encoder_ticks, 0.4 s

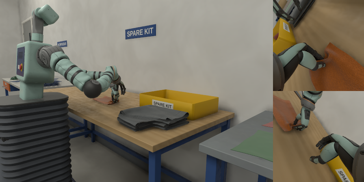R joints 24 55 -19 120 66 -76 44, 490 -245 106, 13 5 -99, 92 37 14, 37, tips 13 14 104, 17 64 105, 3 64 105. L joints 72 -1 -41 36 87 -85 -28, 543 -80 18, -1 22 -98, 0 98 22, 5, tips 13 -24 105, 18 -40 105, 5 -42 106. Torso joints 249. Base. Camera -288 -1369 349, 63 76 -16, 77 -63 0
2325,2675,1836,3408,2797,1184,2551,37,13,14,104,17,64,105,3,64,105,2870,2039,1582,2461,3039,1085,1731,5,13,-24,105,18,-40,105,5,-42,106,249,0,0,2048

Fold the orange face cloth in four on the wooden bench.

2325,2675,1836,3409,2797,1184,2551,37,13,15,104,17,64,105,3,64,105,2852,2070,1590,2535,3053,1055,1768,0,17,-61,87,15,-18,92,5,-29,99,249,0,0,2048
